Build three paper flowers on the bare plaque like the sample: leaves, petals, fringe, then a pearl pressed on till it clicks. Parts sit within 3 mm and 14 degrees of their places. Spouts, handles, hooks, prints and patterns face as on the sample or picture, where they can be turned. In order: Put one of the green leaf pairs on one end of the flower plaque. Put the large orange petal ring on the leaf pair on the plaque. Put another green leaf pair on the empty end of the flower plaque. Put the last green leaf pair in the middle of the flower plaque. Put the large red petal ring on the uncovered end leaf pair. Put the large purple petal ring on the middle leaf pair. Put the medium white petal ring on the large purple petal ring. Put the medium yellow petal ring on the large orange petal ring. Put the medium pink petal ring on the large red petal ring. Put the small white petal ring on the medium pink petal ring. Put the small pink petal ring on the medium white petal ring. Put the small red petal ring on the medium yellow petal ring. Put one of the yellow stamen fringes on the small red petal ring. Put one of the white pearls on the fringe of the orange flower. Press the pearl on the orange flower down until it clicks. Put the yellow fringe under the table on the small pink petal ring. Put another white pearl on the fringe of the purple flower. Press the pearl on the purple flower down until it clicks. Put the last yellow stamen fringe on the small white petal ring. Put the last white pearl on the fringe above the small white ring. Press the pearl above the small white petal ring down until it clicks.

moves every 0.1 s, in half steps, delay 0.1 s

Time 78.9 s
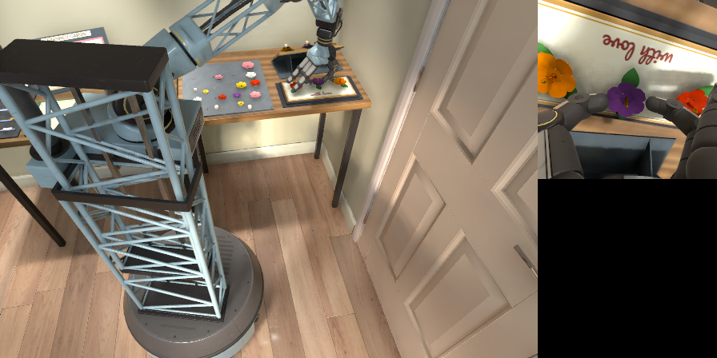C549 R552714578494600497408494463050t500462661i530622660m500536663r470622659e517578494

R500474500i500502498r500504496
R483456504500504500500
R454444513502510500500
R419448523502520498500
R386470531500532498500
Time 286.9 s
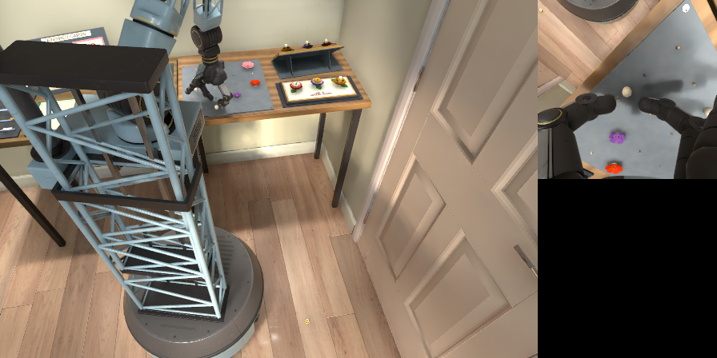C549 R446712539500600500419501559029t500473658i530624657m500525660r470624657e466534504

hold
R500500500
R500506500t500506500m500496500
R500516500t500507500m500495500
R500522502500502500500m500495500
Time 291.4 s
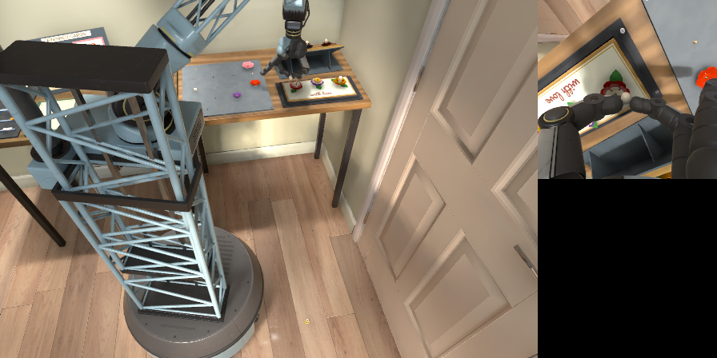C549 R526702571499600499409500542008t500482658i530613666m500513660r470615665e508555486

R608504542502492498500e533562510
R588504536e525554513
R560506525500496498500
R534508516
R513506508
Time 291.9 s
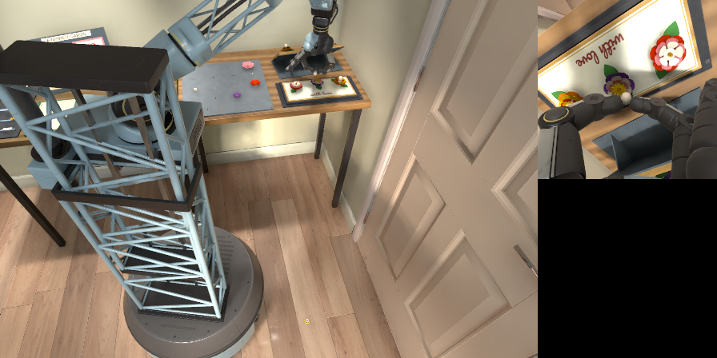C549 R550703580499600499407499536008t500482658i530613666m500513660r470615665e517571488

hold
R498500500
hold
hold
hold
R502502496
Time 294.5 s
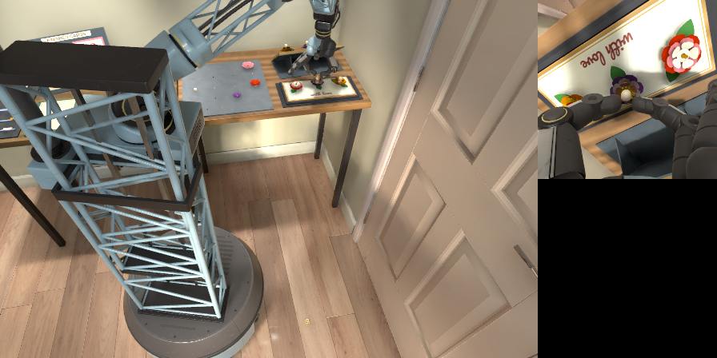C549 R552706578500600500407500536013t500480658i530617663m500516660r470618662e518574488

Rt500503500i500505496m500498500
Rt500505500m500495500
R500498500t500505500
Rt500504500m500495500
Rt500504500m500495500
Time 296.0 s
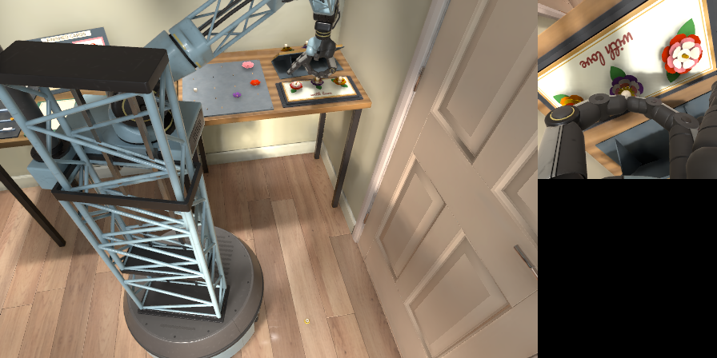C549 R552707578500600500407500536000t500488658i530619662m500507660r470619662e518574488

R500518500t500516490i500497502m500475482r500493505
R498520498500500500500i500498501m500475483r500492505
R498524498i500498501r500492505
R498524498i500499500r500492505
R498524498i500501499r500492505
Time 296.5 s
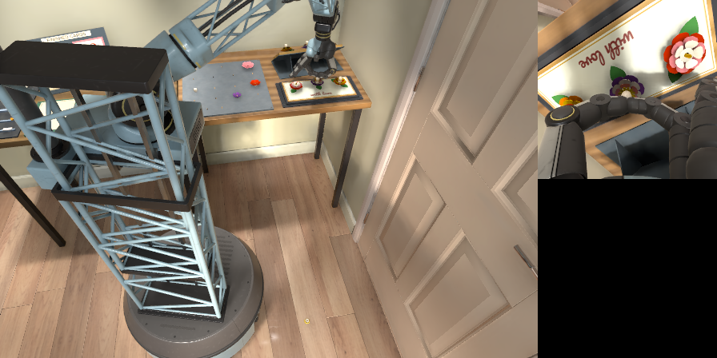C549 R552708579500600500407500536000t500490655i530607671m500506657r470608669e518575489

Rr500492505
Rr500493503
Ri500505497r500496502
R498520498t500514493m500476485r500499500
R498506498t500508496i500509494m500484491r500507496
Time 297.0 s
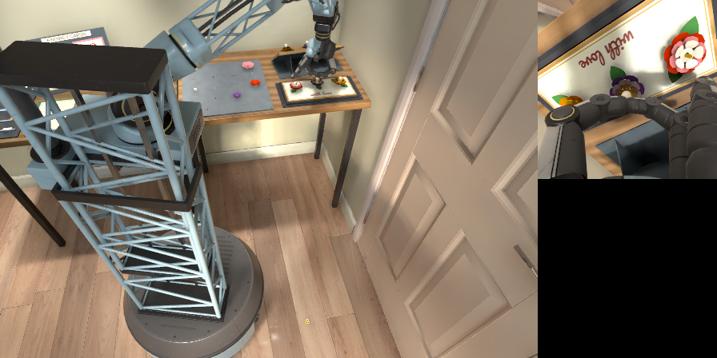C549 R552708579500600500407500536000t500490655i530603673m500506657r470597675e518575489

R498490498t500496500i500508495m500501499r500517490
R498474496t500488503i500512491m500513502r500520487
R499462490502502500500t500488503i500510492m500515502r500519487
R501464454500506500500t500491502i500508494r500513490e503460458
R506472412500512500500t500495501i500508493
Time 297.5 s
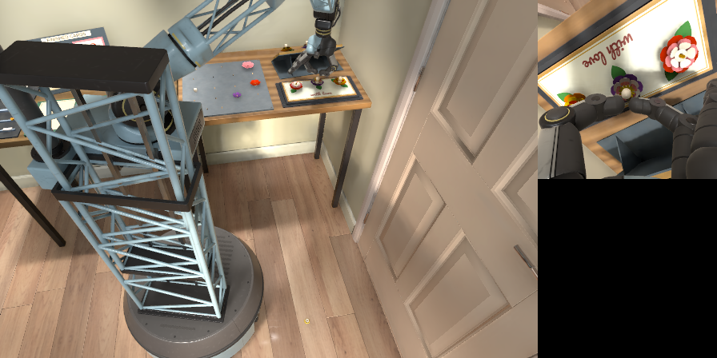C549 R552704578500600500407500537010t500482657i530617664m500515659r470617663e517571487

R508482380500522500500
R505492370500530500500
R505500368500532502500
R507500364500532502500
R507500364500532502500e492454425
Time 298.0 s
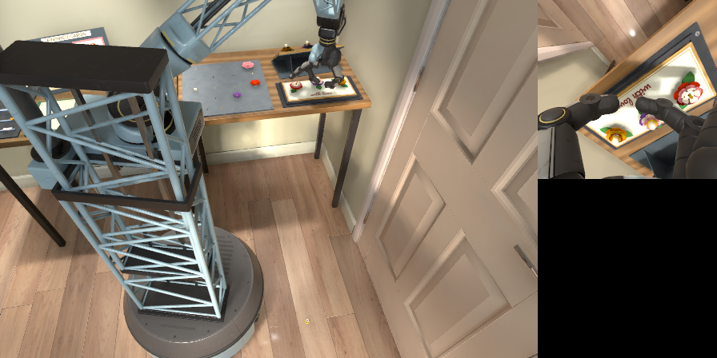C549 R553700547501600501417500556021t500477658i530625657m500521660r470624657e516554468

R505500364498534502500e490458426
R505500366498534502500
R505500366500532502500
R507500366500532500500
R507500364498532500500
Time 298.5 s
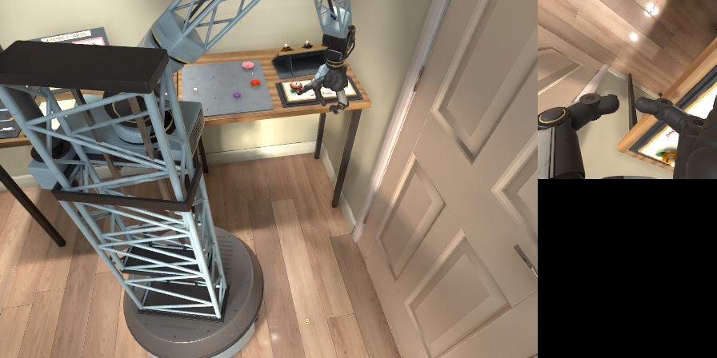C549 R555700514500600501436500577021t500477658i530625657m500521660r470624657e512542448

R505500366498532502500
R505500366500534502500
R505502366500534502500e486482430
R505500366498532500500e486484432
R505500366498532500500
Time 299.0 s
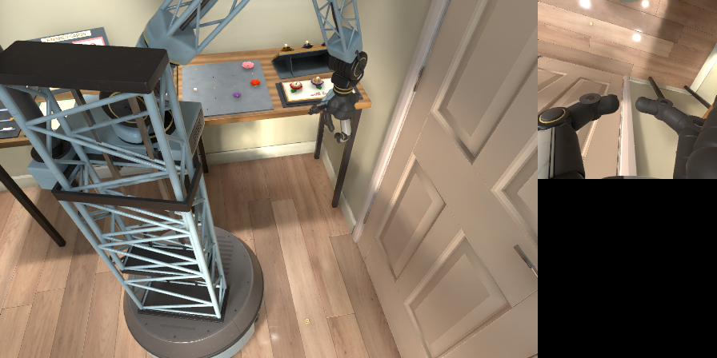C549 R556700473500600501466499594021t500477658i530625657m500521660r470624657e507535430

R507500366498532500500
R505500364500532502500
R505500366500532502500
R505500364498534500500
R505502366498534500500e486494468
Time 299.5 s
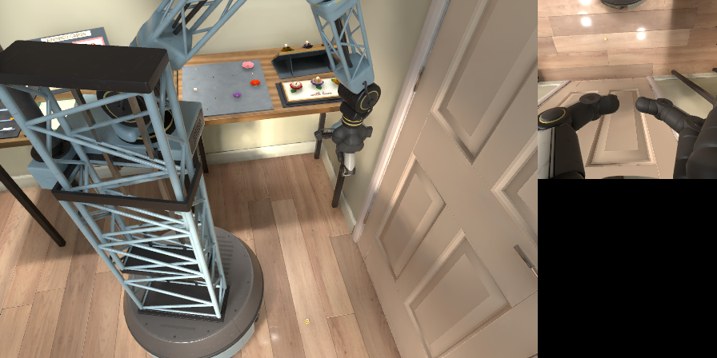C549 R558700440500600501493499600021t500477658i530625657m500521660r470624657e503532411

R505500366498532500500e489494489
R507498372498530500500e495498489
R505500388498524500500e499502490
R504500408498516500500e503504494
R503500440498508500500e502504498
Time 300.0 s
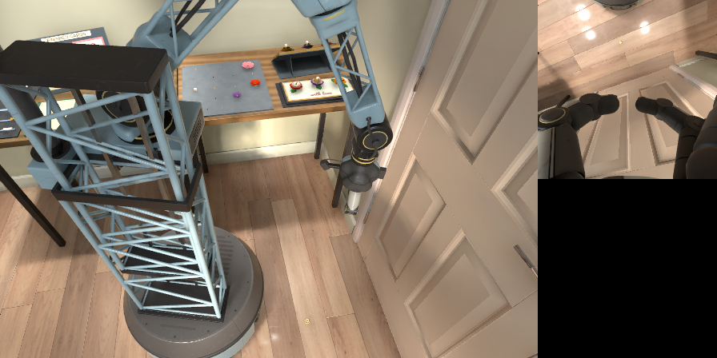C549 R559700402500600501525499597021t500477658i530625657m500521660r470624657e500532404

R500500464e502502502
R500500484e504500504
Re502500504
hold
hold
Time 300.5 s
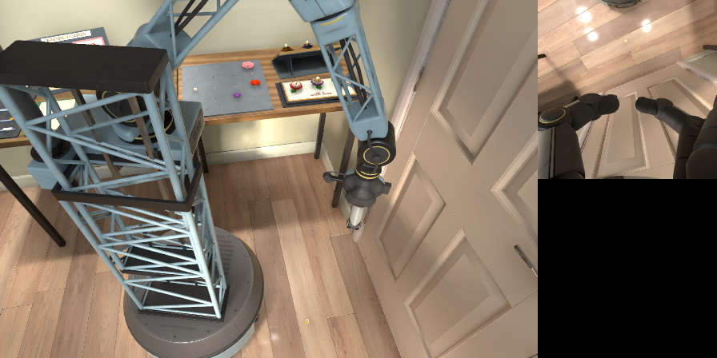C549 R559700393500600501528500596021t500477658i530625657m500521660r470624657e501532403

hold
R500502500
R500508500e500508500
R500516500e500516500
R500524500e500524500
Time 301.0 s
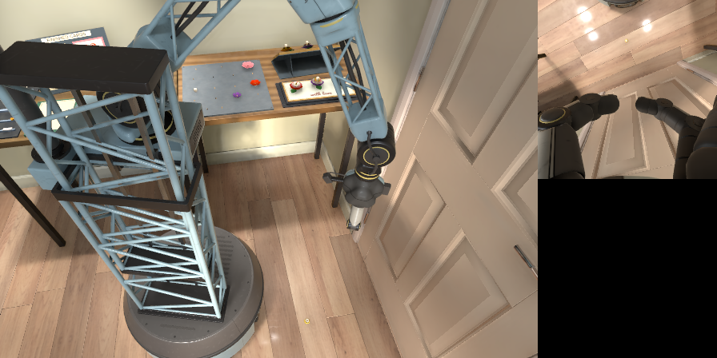C549 R560702393500600500528500596021t500477658i530625657m500521660r470624657e501533404

R500528500e500530500
R498534500e498534500
R498540500e500540500
R500546500e502544500
R500550500e506548499
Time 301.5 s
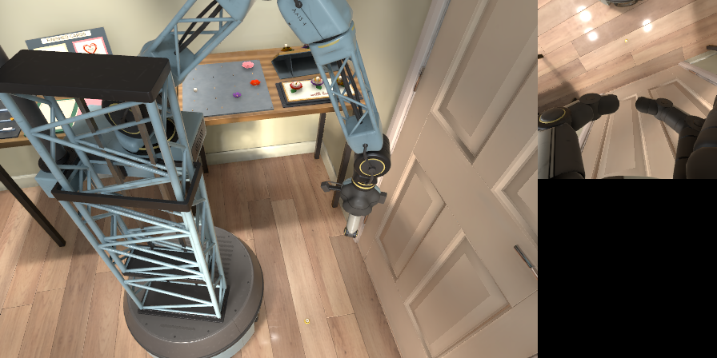C549 R559711393500600500528500596021t500477658i530625657m500521660r470624657e501542404

R500546500e504544498
R500540500e500540500
R500540500e500542500
R498542500e500542500
R500542500e500542500
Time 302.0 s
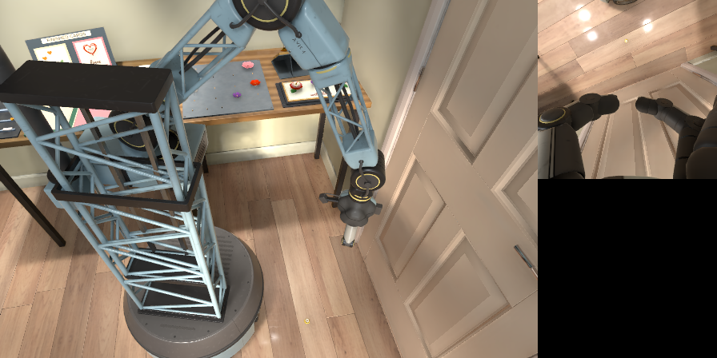C549 R560724393500600500528500596021t500477658i530625657m500521660r470624657e502554403

R500540500e500542500
R500542500e500542500
R498544500e500542500
R498540500e500542500
R500538500e498538500
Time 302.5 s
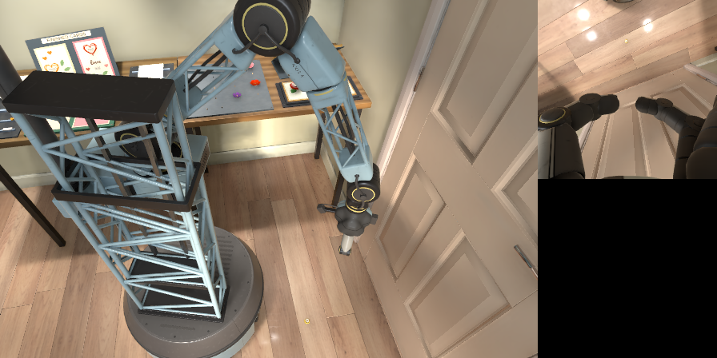C549 R559735393500600500528500596021t500477658i530625657m500521660r470624657e502565403

R500540500e500540500
R500542500e500542500
R500540500e498540500
R500542500e500542500
R500542500e500542500
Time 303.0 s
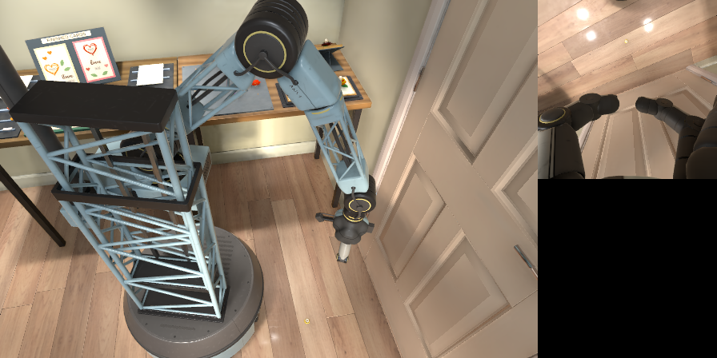C549 R559745393500600500528500596021t500477658i530625657m500521660r470624657e502576403

R500540500e500540502
R500538500e498538502
R500542500e500542500
R500542500e500542500
R500540500e498540500
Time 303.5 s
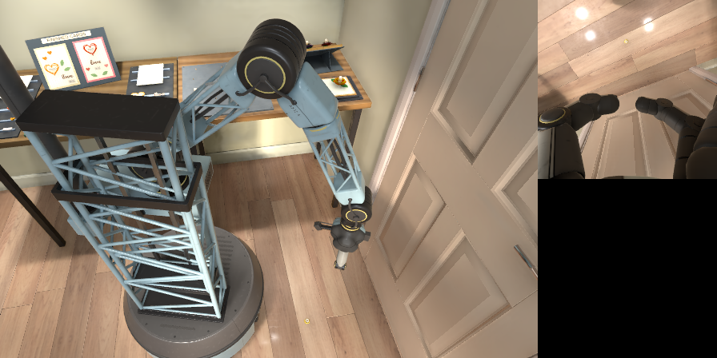C549 R560757393500600500528500596021t500477658i530625657m500521660r470624657e502588403

R500540500e500542500
R498540500e500540500
R500542502e502540500
R500540500e500540500
R500540500e500540500
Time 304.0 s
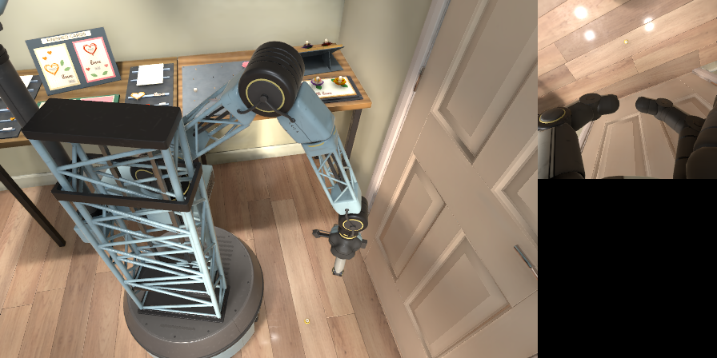C549 R560769393500600500528500596021t500477658i530625657m500521660r470624657e502599403

R500536500e498538500
R500538500e498540500
R500542500e500542500
R498542500e500542500
R500540500e500540500
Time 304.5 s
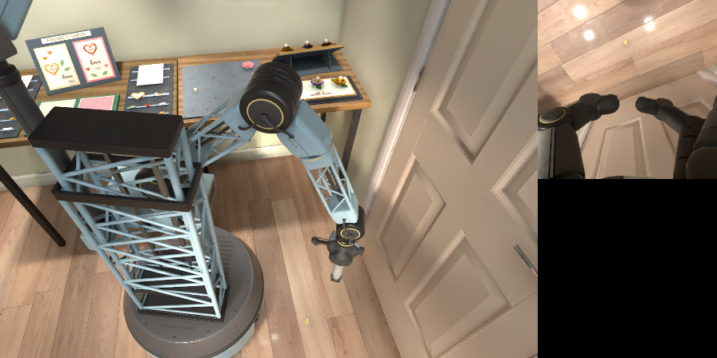C549 R560780393500600500528500596021t500477658i530625657m500521660r470624657e502610403

R500540500e500540500
R500542500e500540500
R500540500e500540500
R500538500e500540500
R500538500e498538500
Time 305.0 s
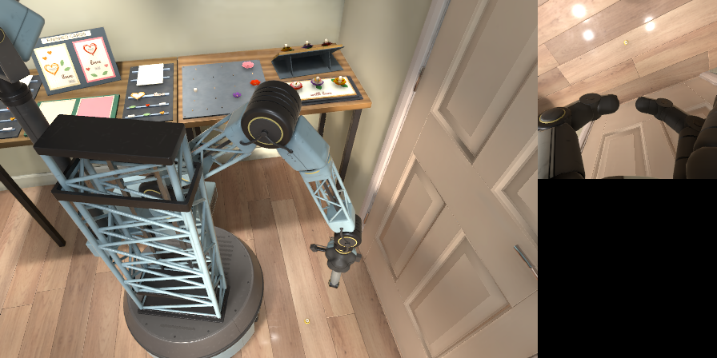C549 R560790393500600500528500596021t500477658i530625657m500521660r470624657e502621403

R498536500e496538500
R500530500e494534501
R500524500e494528501
R500516500e498520502
R500510500e500510500
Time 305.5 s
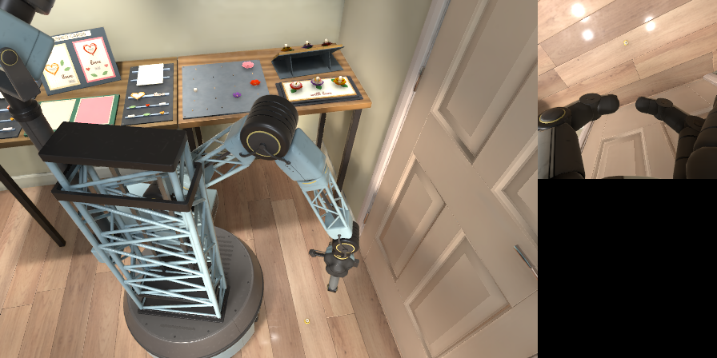C549 R559799393500600500528500596021t500477658i530625657m500521660r470624657e501631404

Re502504500
hold
hold
hold
Re504500515
Re509500531
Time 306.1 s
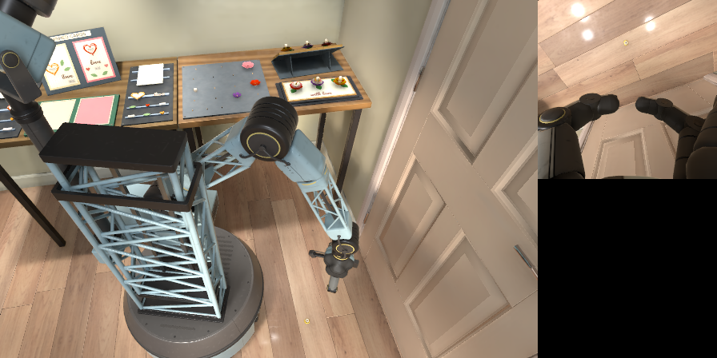C549 R559800393500600500528500596021t500477658i530625657m500521660r470624657e501632404

Re510500537
Re510502537
Re510502535
Re510502535
Re510504537
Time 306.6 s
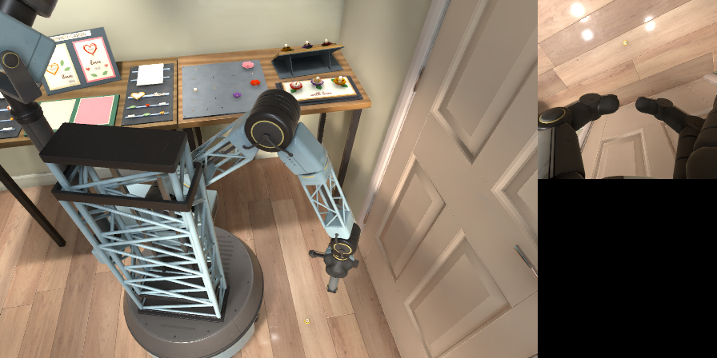C549 R559800393500600500528500596021t500477658i530625657m500521660r470624657e503632412

R500500500e510504539
Re510504539
Re510506539
Re510508539
Re510508539
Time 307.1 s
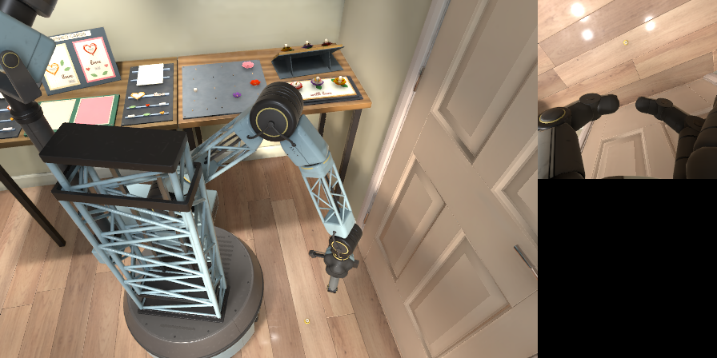C549 R559800393500600501528499596021t500477658i530625657m500521660r470624657e506633422

Re511508542
Re511510542
Re511512544
Re511514544
R500500500e511514546
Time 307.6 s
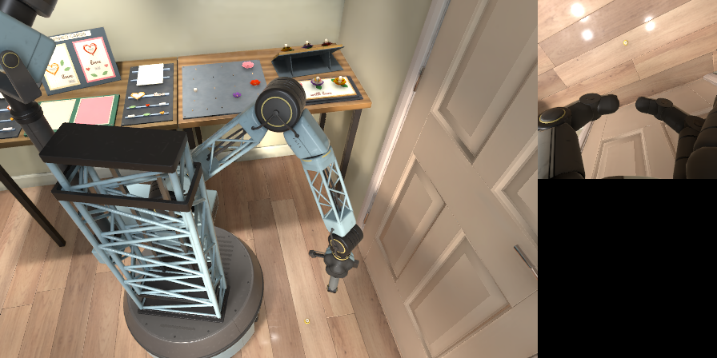C549 R559800393500600501528499596021t500477658i530625657m500521660r470624657e508636433

Re511516546
Re511518548
Re510520550
Re510522550
R500500500e512526552
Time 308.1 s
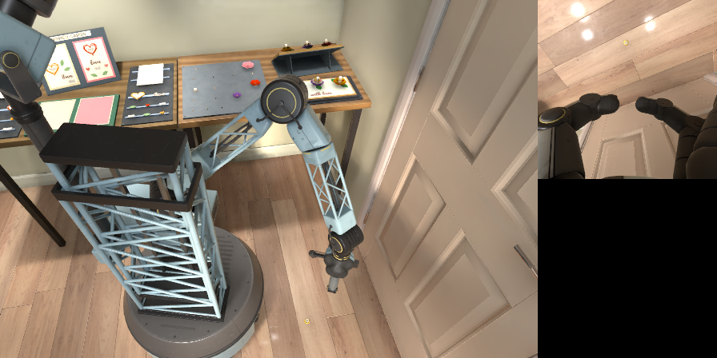C549 R559800393500600501528499596021t500477658i530625657m500521660r470624657e511640445

Re512528554
R500504500t500497500m500502500e510524539
R498510500t500495500m500505500e507510509
R496522500e509506489
R496536500
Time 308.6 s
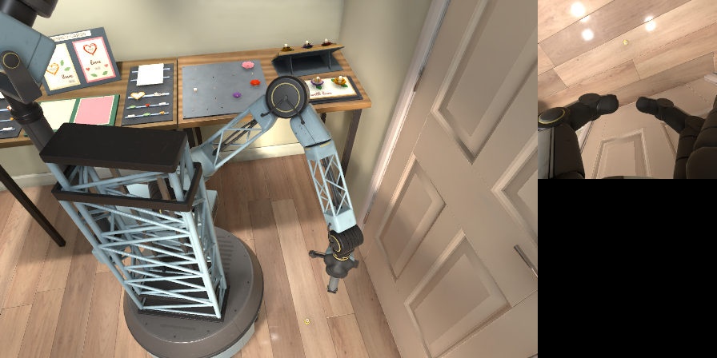C549 R559801393500600501528499596023t500476658i530625657m500522660r470624657e514646455

R494550499
R492560501
R490572501
R490584501e537546472
R488592501e540552466
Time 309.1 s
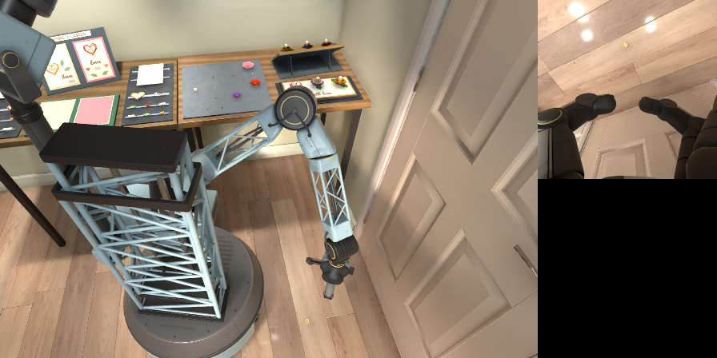C549 R558816393500600501528499596030t500472658i530625657m500526660r470624657e521653450

R486600500502500498500e541558456
R486604500e542564450
R486610502e541568442
R486612502e539574440
R486614500e536578434
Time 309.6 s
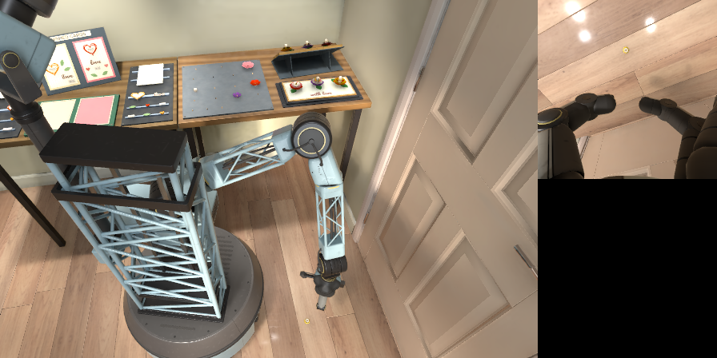C549 R554844393500600502528498596030t500472658i530625657m500526660r470624657e532671439

R486614502502500498500e532582433
R484612502e528586435
R486600502e522580450
R490576501e516568480
R494558501e512556499
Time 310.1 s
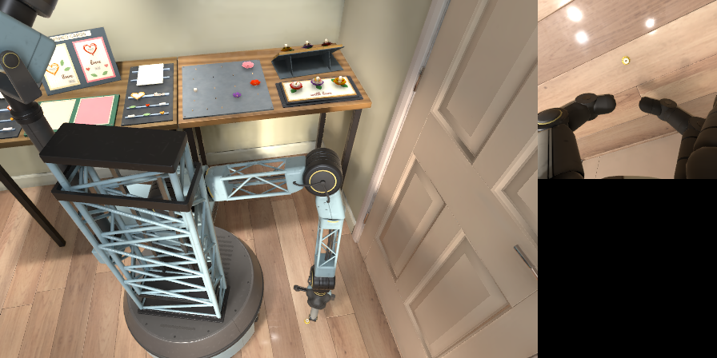C549 R550874394500600503528497596030t500472658i530625657m500526660r470624657e541694424

R496552500502500498500e513564544
R494556499e512588590
R496570504e507610599
R492580501e502610571
R492578501e497596544
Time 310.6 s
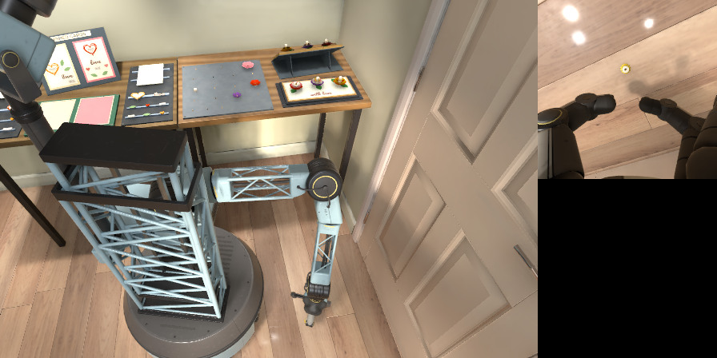C549 R549889394500600504529496596030t500472658i530625657m500526660r470624657e544716438

R492570499e495580524
R494558501500498498500e494566519
R494544499e491558525
R496532502e491546529
R500516502e494528521
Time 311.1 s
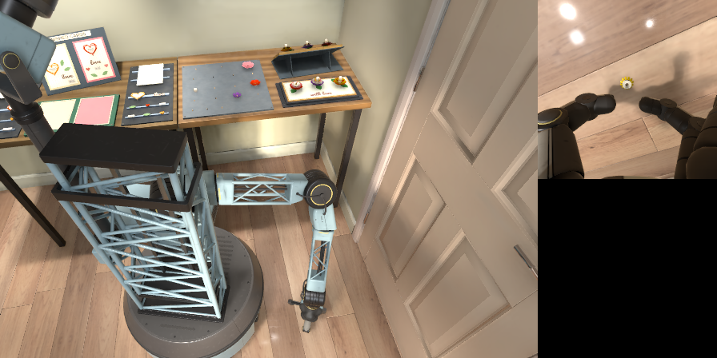C549 R546909394501600504528496596030t500472658i530625657m500526660r470624657e543738446

Re497512512
hold
hold
hold
R500514502e492528521
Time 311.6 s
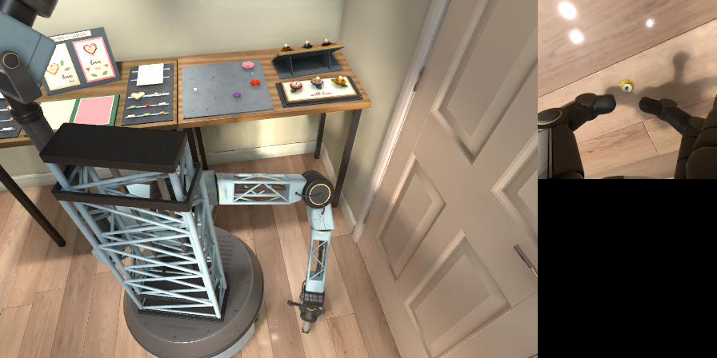C549 R546911395501600504528496596030t500472658i530625657m500526660r470624657e542742449

R500526504e486546533
R498532504e488544521
R502528500e494530501
R500524502e496522496
R500518500e496518500
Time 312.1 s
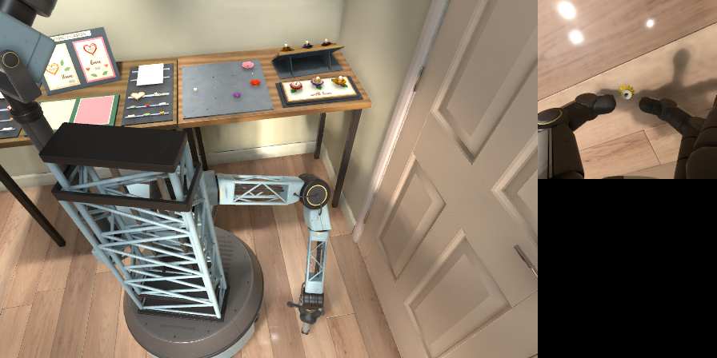C549 R546917395501600504528496596030t500472658i530625657m500526660r470624657e540750453

hold
R500502500
hold
hold
R500500500
R500502500
